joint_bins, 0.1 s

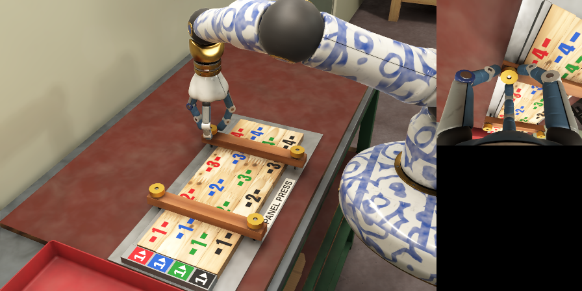R joints -41 62 -69 95 63 69 148, 558 -12 74, 0 0 -100, -98 20 0, 35, tips 0 -26 146, 22 12 146, -22 12 146. Torso joints 562. Base. Camera 89 854 722, 38 -72 -58, -90 -44 -3

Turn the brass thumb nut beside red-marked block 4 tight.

130 124 132 128 124 125 101 68 128 128 128 128 128 128 128 128 128 128 128 128 128
